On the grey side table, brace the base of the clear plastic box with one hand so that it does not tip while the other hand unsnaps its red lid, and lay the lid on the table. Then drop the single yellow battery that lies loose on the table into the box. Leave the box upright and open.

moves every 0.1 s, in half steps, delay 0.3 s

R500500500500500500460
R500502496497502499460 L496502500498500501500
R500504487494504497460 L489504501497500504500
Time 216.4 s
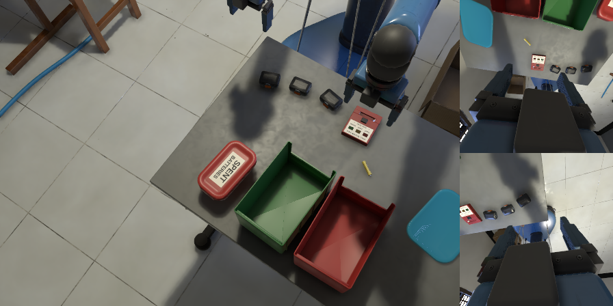C566 R495747451500600500420500560094e522708523 L559735374500600500420500560094e595699441

R499508471485506492460 L477508503494500505500
R497510452477508490460 L464512505489502508500
R495510442473510487500 L454516506484502513500
R493510438469512484500 L444518504481502516500
R492506437469512484500 L437520505480502517500
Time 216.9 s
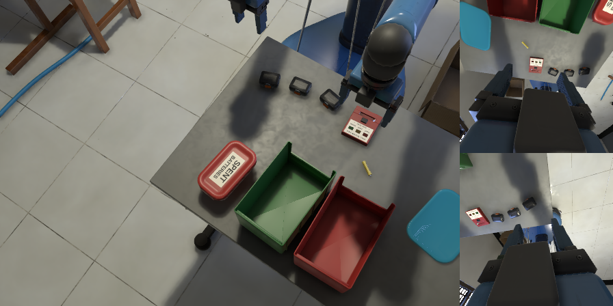C566 R494749445505599489423511563046e521708523 L554737375496600495420500560094e595700444

R490500438469512484500 L438518507479502516500
R488494438468514485500 L438514507479502516500
R486492438468514485500 L438512507480502517500
R482488439469512484500 L439508509480502517500
R479484443469512484500 L440506511480502517500
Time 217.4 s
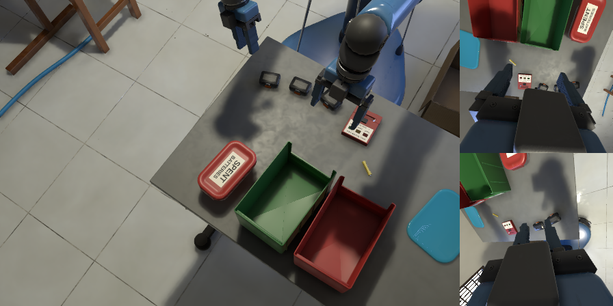C566 R492750427516590461434540564034e518707521 L537742376481595476421500562094e595704452

R479482446468512485500 L438504512480502517500
R475478448468514485500 L439504513480502517500
R471474449468514485500 L442500514480502517500
R469470453468512485500 L442496514480502517500
R468468456469512484500 L443496516480504517500
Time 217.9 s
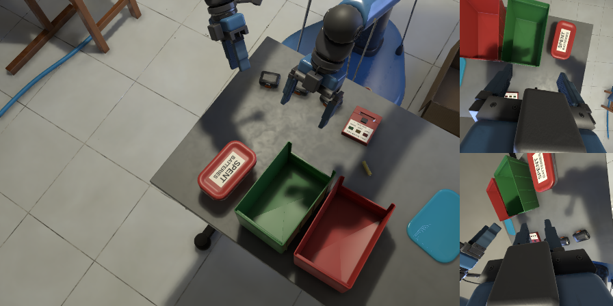C566 R486746411522572434449566555034e514706519 L520744379466585459423499563094e595706460

R464466458469512484500 L444494518480504517500
R463466463470512486500 L446492517480502517500
R460462467470514486500 L447490519480502517500
R460462471469512484500 L452490520482502514500
R460464476470512486500 L460490519484502513500
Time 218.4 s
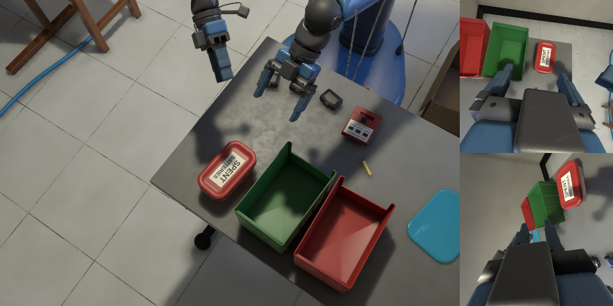C566 R477737399522546414466586537034e509703515 L504742383452569445424499565094e595707465

R466470482477510490500 L469492514488502511500
R476478488485506492500 L480494510492500506500
R487486493491504496500 L491496505496500505500
hold
hold
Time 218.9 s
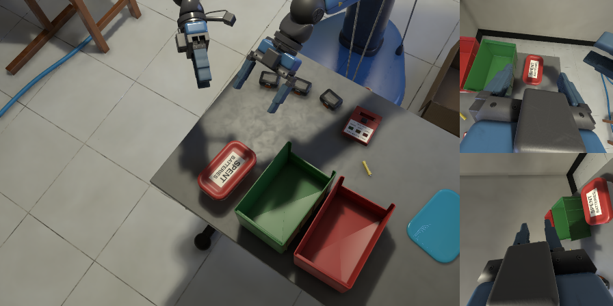C566 R467729393517522404480596518034e504700512 L494740388445555437425500566094e594707467

L500498500
hold
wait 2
R500506500 L501506502
R500514500e500514500 L501514502e500514500
R500522500e501530502 L500524500e500528500
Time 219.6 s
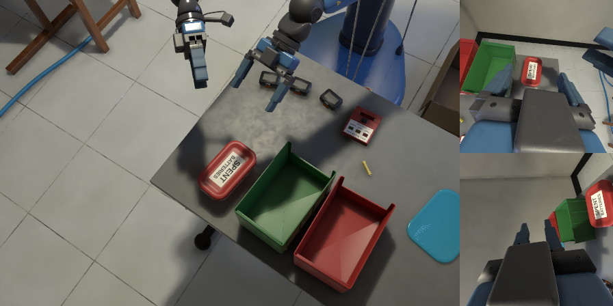C566 R466728392516520403481597517034e504700511 L493740388444554437425500566094e594707468

R500532500e501538502 L500532500e499536498
R500540500e500538500 L500538500e500538500
R500548500e499538498 L500548500e500540500
R500550500e499538498 L500550500e499540498
R500542500e500540500 L500542500e500540500
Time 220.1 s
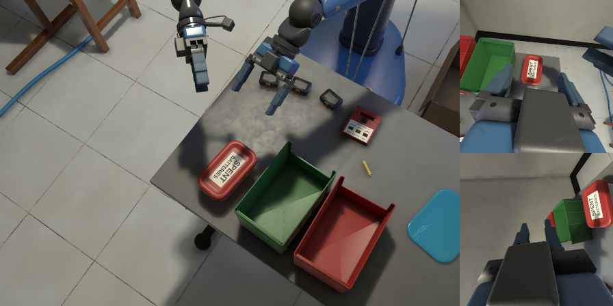C566 R466735392516520403481597517034e504707511 L494746388444554437425500566094e594715468

R500536500e500540500 L500538500e500540500
R501538502e500540500 L501538502e500540500
R501540502e500540500 L501540502e500540500
R500538500e500540500 L500538500e500540500
R500538500e500540500 L500538500e500540500
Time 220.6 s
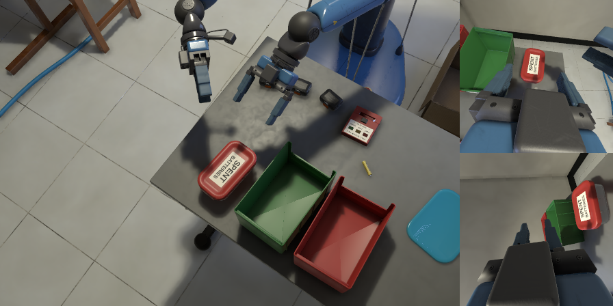C566 R466747392516520403481597517034e504718511 L493759388444554437425500566094e594726468

R500538500e500540500 L500538500e500540500
R500540500e500540500 L502540499e500540500
R500538500e500540500 L500538500e500540500
R500538500e500540500 L501540502e500540500
R500538500e500540500 L501538502e500540500
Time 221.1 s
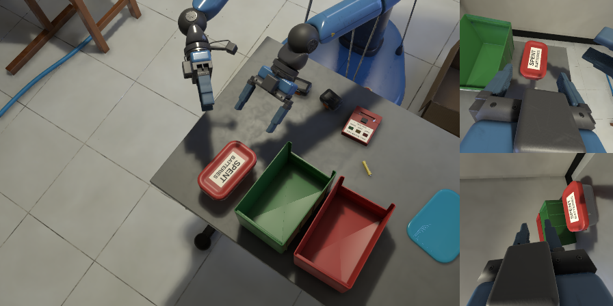C566 R466758392516520403481597517034e504730511 L493770388444554437425500566094e594737468

R500538500e500540500 L500538500e500540500
R500538500e500540500 L500538500e499540498
R501542502e500540500 L500542500e500540500
R501540502e500540500 L500540500e500540500
R500538500e500540500 L500538500e500540500
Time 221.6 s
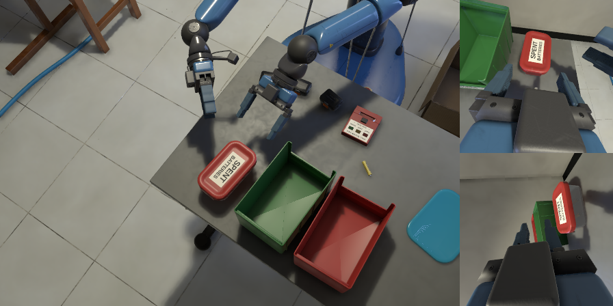C566 R466770392516520403481597517034e504741511 L493781388444554437425500566094e594748468

R500538500e500540500 L500538500e500540500
R500538500e500540500 L500538500e500540500
R500538500e500540500 L500538500e500540500
R500534500e501542502 L501534502e500540500
R500524500e502540504 L501524502e500540500
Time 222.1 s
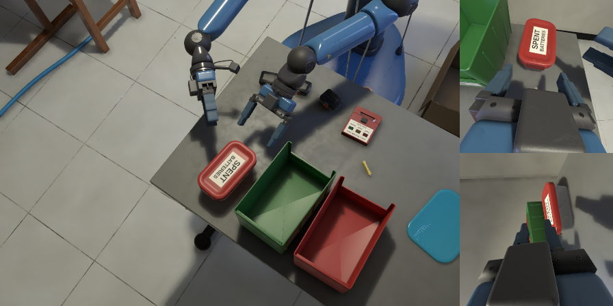C566 R466781392516520403481597517034e504752511 L493793388444554437425500566094e594759468

R501516502e501528502 L500516500e500526500
hold
hold
hold
hold
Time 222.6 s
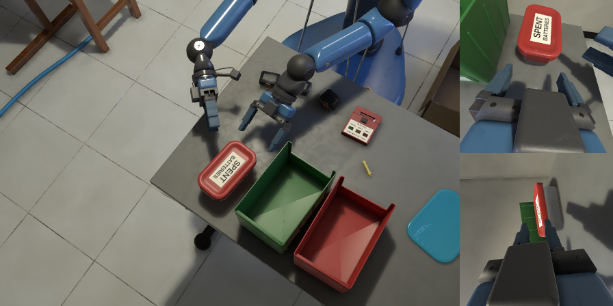C566 R466788392516520403481597517034e504760512 L493800388444554437425500566094e594768468

R501504497 L497504495
R501506493 L491508487
R502508487 L481514476
R503512485 L474518468
R503516480 L471520466501500497500
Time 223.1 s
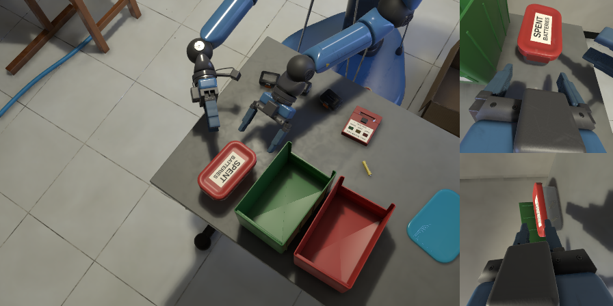C566 R466788392516520403481597517034e504760511 L493800387444554437425500566094e592767467

R504518478 L472520467
R505516479 L475516473500500500500
R505514484 L479512477
R502508487 L485506483
R501506493 L492504489
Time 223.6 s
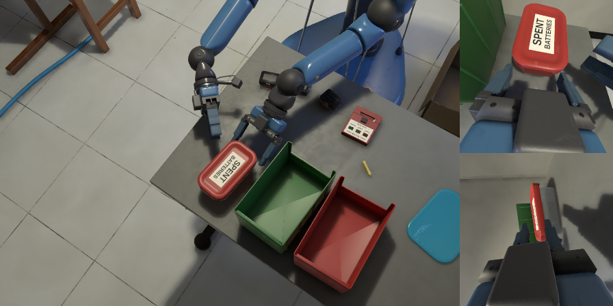C566 R467792387516520403481597517034e502756505 L486806378445555437425500566094e583761459

L497502495
hold
hold
L501500502500500500460
L500500500500500500460
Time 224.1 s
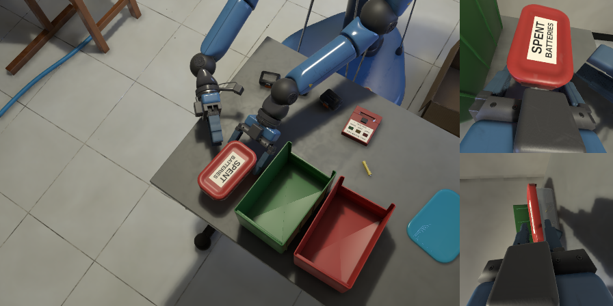C566 R468794384516520403481597517034e501754503 L482807375445555437425500566094e579759456

L500500500500500500460
L500498500500500500460
L501500502500500500490
L501500502500500500490
L500500500500500500490
hold
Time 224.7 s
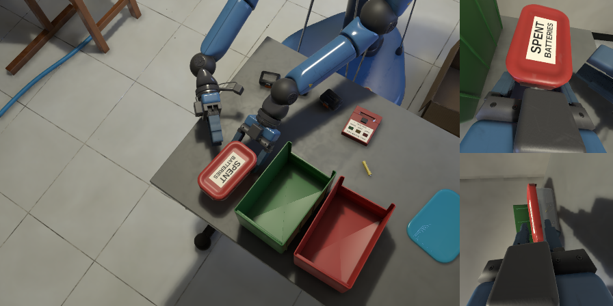C566 R468794385516520403481597517034e501754503 L482807375445555437425500566077e579759456

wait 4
R501500497 L500502500
R501500493 L500504500
R502502487 L500510500
R504504482 L500514500
R503504480 L501516502
R501506481 L501518502
R501506484
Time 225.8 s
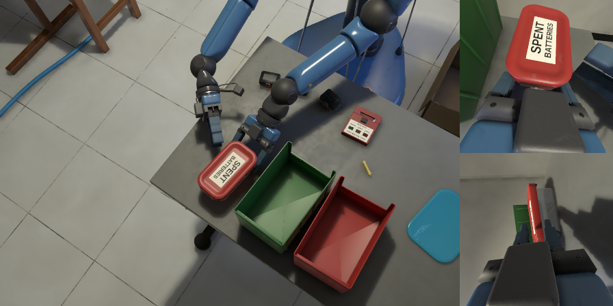C566 R468794383516520403481597517034e500752500 L482807375444554437425500566077e579759456

R501504488 L503520501
hold
hold
R497504499500502500466
L501520502
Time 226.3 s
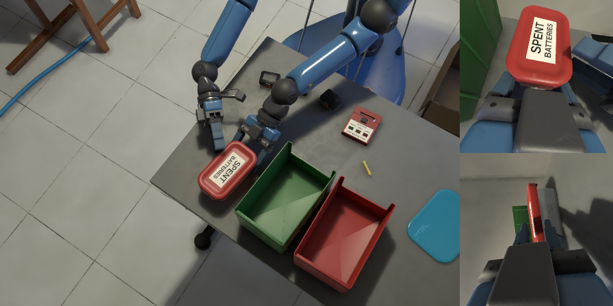C566 R469795379516520403480597517034e498748496 L482807375444553436425500566077e579759456

hold
hold
hold
hold
hold
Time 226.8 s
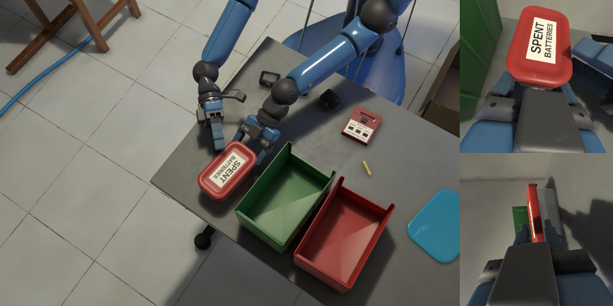C566 R469795379515520403480597517034e499749496 L482807375444553436425500566077e579759456

L503520501
hold
R498494496
R498492496
R499488498
R500492500
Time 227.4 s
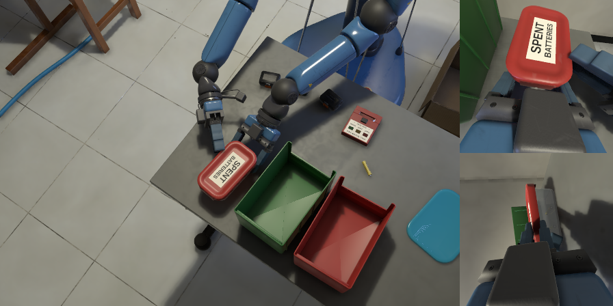C566 R469796379515521403480596518016e499749496 L482807375444553436425500566077e579759456

R499494498502500499500
R499490498
R499484498
R499478498
R500480500
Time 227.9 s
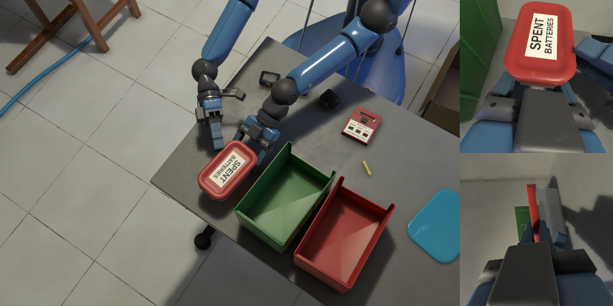C566 R469792379515520403481597517016e500750498 L482807375444553436425500566077e579759456

R500486500
R499494498
hold
hold
hold
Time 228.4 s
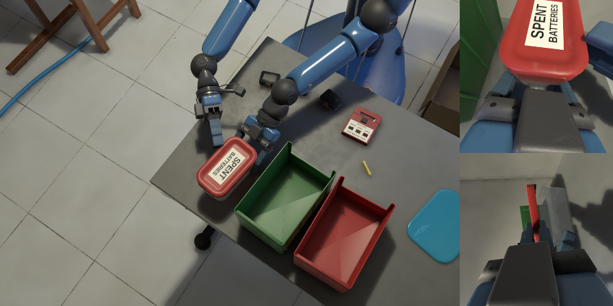C566 R469787379515520403481597517016e501752500 L482807375444553436425500566077e579759456

hold
R496502497
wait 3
R492498506 L504516503504500495511
R484494517 L504512503
R471492535 L504508503
